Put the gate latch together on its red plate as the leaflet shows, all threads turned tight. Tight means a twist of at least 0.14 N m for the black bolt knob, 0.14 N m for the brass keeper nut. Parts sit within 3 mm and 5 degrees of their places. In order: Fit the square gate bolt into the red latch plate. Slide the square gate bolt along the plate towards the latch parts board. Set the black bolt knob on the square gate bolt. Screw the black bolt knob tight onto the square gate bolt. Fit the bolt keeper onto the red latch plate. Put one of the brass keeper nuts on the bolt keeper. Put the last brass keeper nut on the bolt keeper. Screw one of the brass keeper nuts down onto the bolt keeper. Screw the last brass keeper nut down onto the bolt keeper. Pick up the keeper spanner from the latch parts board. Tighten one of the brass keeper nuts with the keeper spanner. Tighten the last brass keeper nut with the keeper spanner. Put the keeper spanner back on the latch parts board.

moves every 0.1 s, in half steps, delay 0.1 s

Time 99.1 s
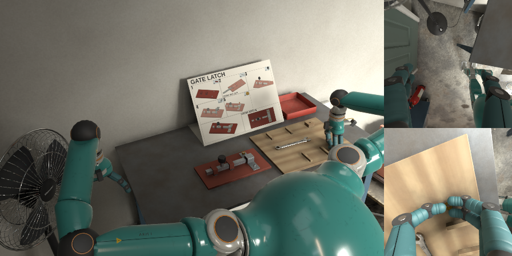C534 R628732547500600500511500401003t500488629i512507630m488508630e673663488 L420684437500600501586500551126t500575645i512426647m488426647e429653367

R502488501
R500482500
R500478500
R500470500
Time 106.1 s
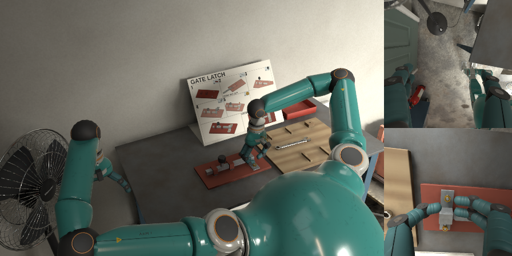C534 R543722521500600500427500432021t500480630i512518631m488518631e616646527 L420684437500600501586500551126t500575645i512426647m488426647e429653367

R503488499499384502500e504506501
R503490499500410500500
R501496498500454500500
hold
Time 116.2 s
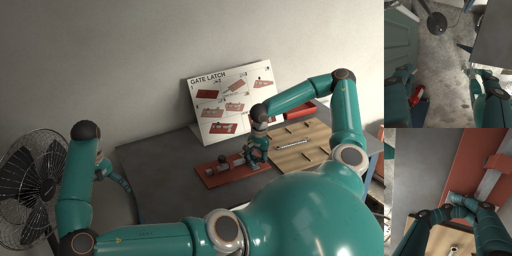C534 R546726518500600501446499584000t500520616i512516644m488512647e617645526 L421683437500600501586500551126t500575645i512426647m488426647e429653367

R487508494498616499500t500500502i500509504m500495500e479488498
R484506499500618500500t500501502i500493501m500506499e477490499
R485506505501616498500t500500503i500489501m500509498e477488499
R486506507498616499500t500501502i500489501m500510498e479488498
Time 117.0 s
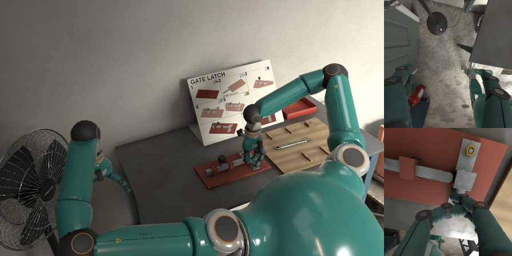C534 R540726519500600500587500550000t500519619i512510648m488522645e609640525 L420684437500600501586500551126t500575645i512426647m488426647e429653367

R510478507500488500500t500502497i500506498m500490501
R523472513499430502500t500502498i500510498m500488499
R524478514499422502500t500502499i500505499m500490498
R513490509500458500500i500501500m500497499
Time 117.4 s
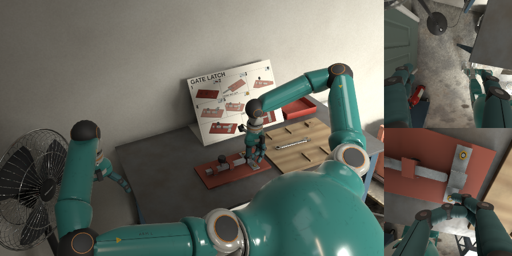C534 R544722521499600500571500571000t500520616i512516646m488516647e614640525 L421683437500600501586500551126t500575645i512426647m488426647e429653367

Rt500500498i500498501
Rt500500497
hold
hold
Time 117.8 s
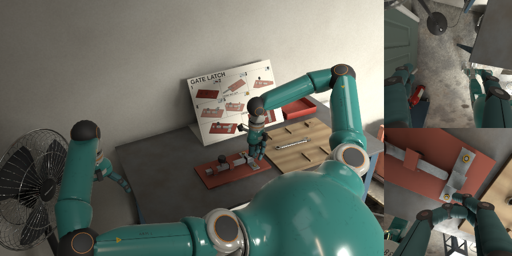C534 R544721522500600500563500578000t500520615i512515647m488515647e616641525 L420684437500600501586500551126t500575645i512426647m488426647e429653367

R498502496500452500500e497500501
R496502492498406499500
R498502489498388499500
R504504491499388502500t500500501e507512504
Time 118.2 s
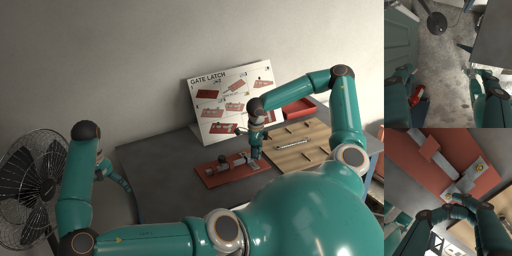C534 R544721521500600500523500597000t500520614i512515647m488515647e615641525 L421684437500600501586500551126t500575645i512426647m488426647e429653367

R508504491499388502500e511510502
R509502494499388502500t500500502e511512502
R513502499499386502500e513514502
R515502503500388500500t500500502e518514502
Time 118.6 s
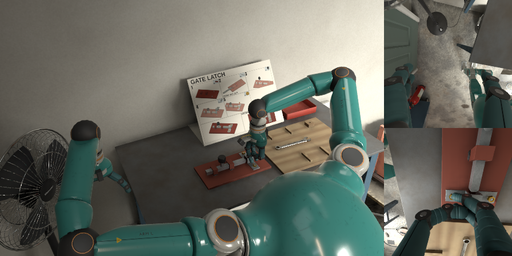C534 R546722519500600500434500576000t500521615i512515647m488515647e618645526 L420683437500600501586500551126t500575645i512426647m488426647e429653367

R513504506498386499500t500500502e512514503
R508504510498386499500t500500503e509514504
R503502514499388502500t500500503e508512503
R500502514499386502500t500499504e505512503
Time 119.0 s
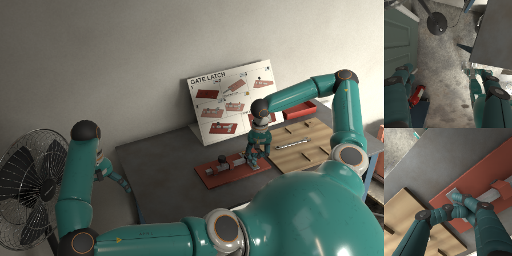C534 R548723521500600500400500501000t500521617i512515647m488515647e621648527 L420684437500600501586500551126t500575645i512426647m488426647e429653367

R496502514500386500500t500499504e498514506
R494504513500386500500e494512506
R491504511499386502500t500500499e494510506
R489502509499388502500e491510506
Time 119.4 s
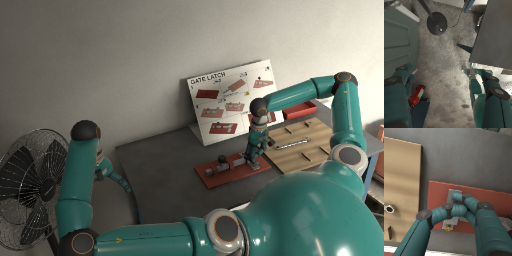C534 R546723524500600500433500426000t500521619i512516647m488515647e620650528 L420683437500600501586500551126t500575645i512426647m488426647e429653367

R488502507500388500500e488510507
R488504504500386500500e484510506
R486504500500386500500t500501496e488510507
R487504498499394502500e491510506
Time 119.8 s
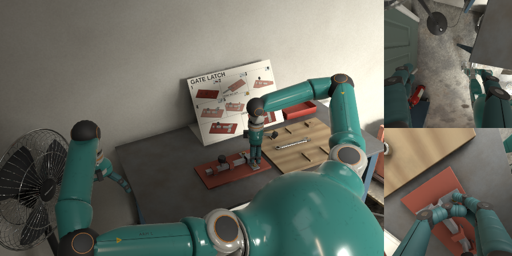C534 R544724525500600500510500400000t500520618i512516647m488515647e617652529 L420684437500600501586500551126t500575645i512426647m488426647e429653367

R491514499500432500500t500501496
R499524502500484500500
R506520502500544500500
R513512502501590498500i500499500m500500501
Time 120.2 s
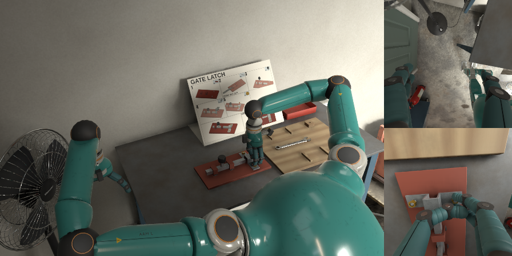C534 R543726525500600500526500403000t500520615i512514646m488514645e617654530 L421683437500600501586500551126t500575645i512426647m488426647e429653367

R516512501501610498500m500501503e511492495
R517512499501616498500t500500501i500501502e513492494
R515512495501618498500i500502502e511492495
R514512493501618498500m500502503e508494496
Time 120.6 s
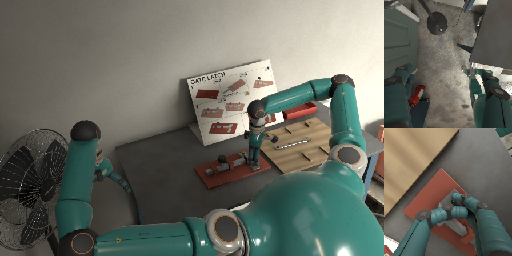C534 R546726524499600500447500415000t500520616i512513646m488513646e619652529 L421684437500600501586500551126t500575645i512426647m488426647e429653367

R513512492501616498500t500501501i500504502m500504503e508492496
R511514491499616497500t500501501i500506502m500505503e502494497
R508514488499616497500e497494498
R504514486499618497500e491494499
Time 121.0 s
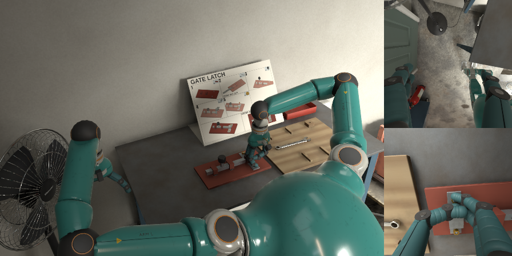C534 R547726522499600500401499483000t500521616i512514647m488514647e621650527 L421684437500600501586500551126t500575645i512426647m488426647e429653367

R500514486499618497500e488490500
R497514486499616497500
R494514487499616497500
R492514490498618496500e482492502
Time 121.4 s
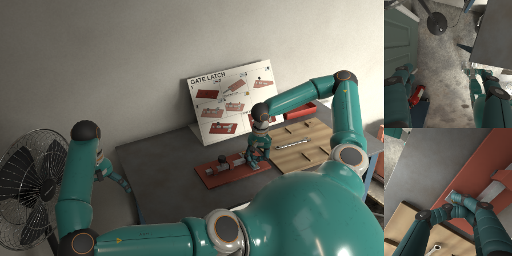C534 R547726519499600501422498563000t500520617i512514647m488514647e619648527 L421684437500600501586500551126t500575645i512426647m488426647e429653367

R489514491497618498500e476490501
R487514494498616499500e478488500
R488514497498614499500
R486514500498616499500
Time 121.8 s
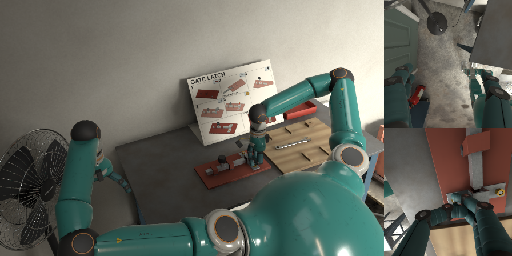C534 R544726518499600501496499600000t500520617i512514647m488514647e615645527 L421683437500600501586500551126t500575645i512426647m488426647e429653367

R486514503498616499500
R488514507498616499500e479490498
R489514509498616499500e482488498
R492512512498610499500e485490497
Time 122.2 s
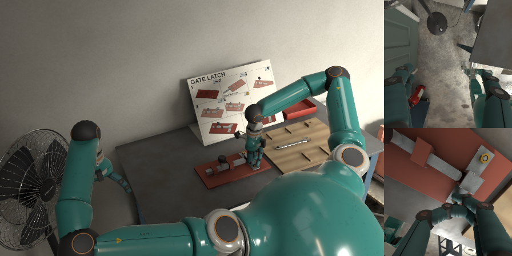C534 R541726519500600501572499570000t500520617i512515647m488515647e611642526 L421684437500600501586500551126t500575645i512426647m488426647e429653367

R496502509497570501500
R503492507499520502500
R517482511500458500500t500500501i500498499m500499498
R526476515500418500500m500498496
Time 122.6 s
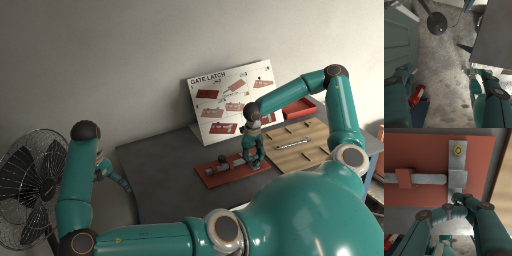C534 R542724521500600500582500557000t500521617i512518648m488517649e612641525 L420684437500600501586500551126t500575645i512426647m488426647e429653367

R521484509499438502500m500496496
R508494503499474502500t500500498i500498499m500499499
Ri500499500
Rm500500501
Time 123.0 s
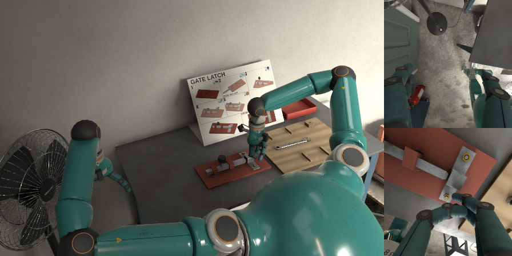C534 R545722522500600500563500578000t500520617i512515647m488515646e616643525 L421683437500600501586500551126t500575645i512426647m488426647e429653367

hold
hold
R498500496500452500500t500501500e494500501
R497502493500402500500
R498504492500384500500t500500501
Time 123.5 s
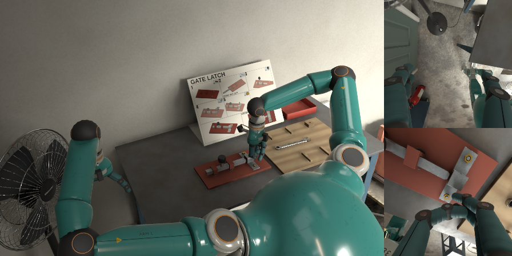C534 R544721521500600500542500591000t500520616i512515647m488515647e616643526 L421683437500600501586500551126t500575645i512426647m488426647e429653367

R503504492497384501500t500500502e502510504
R507502493497384501500e506508502
R509502494499382502500t500500503e513510502
R514502497499382502500e516514501
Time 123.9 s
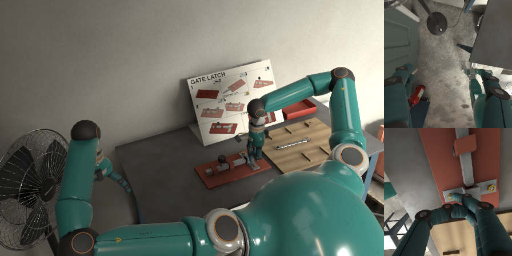C534 R545722520500600500468500595000t500521617i512515647m488515647e617645526 L421684437500600501586500551126t500575645i512426647m488426647e429653367

R515502503500382500500t500500499e516512501
R512502508500382500500e515514503
R506502513499384502500e508514503
R502504516497382501500e504516505
